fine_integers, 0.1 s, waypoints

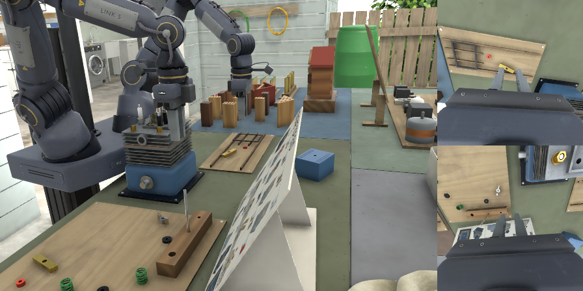R 467 -165 214, -1 0 -100, -15 99 0, 19. L 446 242 154, 0 0 -100, 22 -98 0, 26. Base. Camera 926 -806 462, -45 82 -34, 88 47 -5
46708,-16505,21364,2322,-31261,19,1871,44593,24236,15418,31222,3448,-22,2599,0,0,0

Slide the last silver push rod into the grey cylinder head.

48552,-18932,20669,2137,-31342,33,1871,44554,24244,15385,31260,3341,27,2599,69,-40,-3
